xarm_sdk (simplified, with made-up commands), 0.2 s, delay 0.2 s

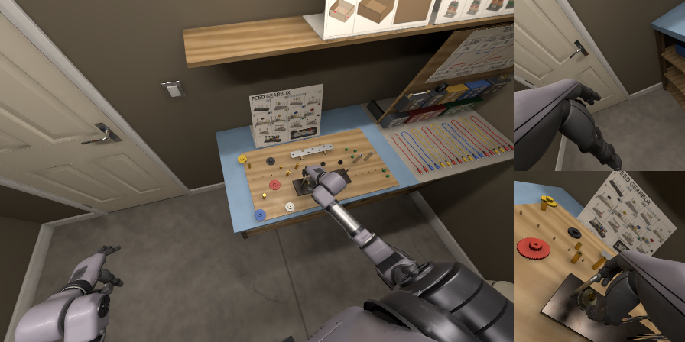R 413 -440 77, 2 -5 -100, 97 -25 4, 44, tips 15 17 124, 23 75 125, 5 77 125, -13 72 122, -34 73 110. L 439 388 206, 0 0 -100, -100 0 0, 96, tips 15 12 123, 26 -105 124, 5 -106 125, -16 -106 122, -40 -102 103. Base. Head -29 62. Camera 216 -32 871, 41 -23 -88, -49 -87 0
right.set_servo_cartesian([413.4, -440.5, 76.9, 178.0, 2.4, 75.2])
right.set_gripper_position(390)
right.move_thumb(15.1, 17.0, 123.6)
right.move_index(23.0, 75.2, 125.3)
right.move_middle(5.0, 76.9, 125.0)
right.move_ring(-13.0, 71.6, 121.7)
right.move_little(-33.6, 73.2, 109.7)
left.set_servo_cartesian([439.3, 388.4, 206.3, 180.0, 0.0, -90.0])
left.set_gripper_position(850)
left.move_thumb(15.0, 12.0, 123.1)
left.move_index(25.9, -105.4, 124.4)
left.move_middle(5.0, -106.2, 125.3)
left.move_ring(-16.1, -106.4, 121.7)
left.move_little(-39.7, -102.0, 103.2)
base.move(0.0, 0.0, 0.0)
head.move(-29.3, 61.9)

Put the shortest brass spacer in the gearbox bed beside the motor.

right.set_servo_cartesian([427.0, -435.7, 157.2, 177.8, 2.4, 70.9])
right.set_gripper_position(427)
right.move_thumb(15.1, 14.8, 124.6)
right.move_index(23.5, 77.6, 125.1)
right.move_middle(5.0, 78.1, 125.5)
right.move_ring(-13.6, 77.8, 121.6)
right.move_little(-34.9, 79.4, 109.6)
left.set_servo_cartesian([439.3, 388.6, 206.4, 180.0, 0.0, -90.0])
left.move_thumb(15.0, 11.9, 123.1)
base.move(0.0, -0.2, 0.0)
head.move(-29.2, 61.8)
